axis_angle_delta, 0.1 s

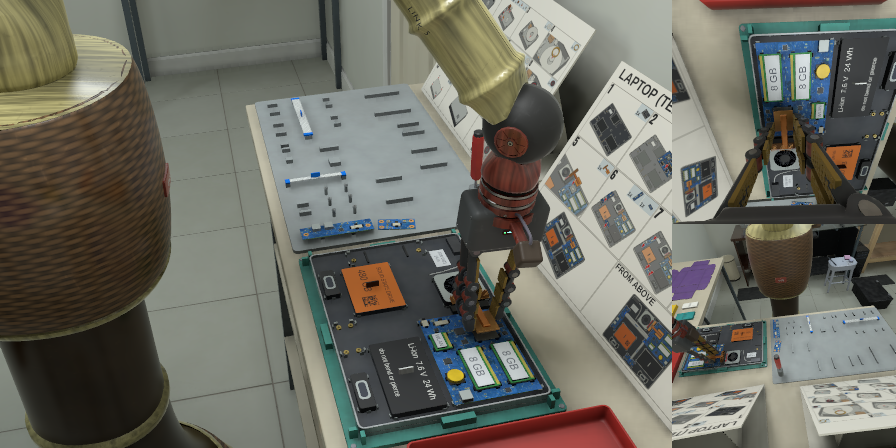R 618 -291 904, -5 12 -99, -99 -9 4, 29. Camera 384 -1005 1539, 6 82 -56, 99 -10 -5

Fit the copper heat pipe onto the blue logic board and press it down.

position: 0.0 -0.2 -0.6; rotation: -0.04 -0.78 -0.62 0.9; gripper: 2.5
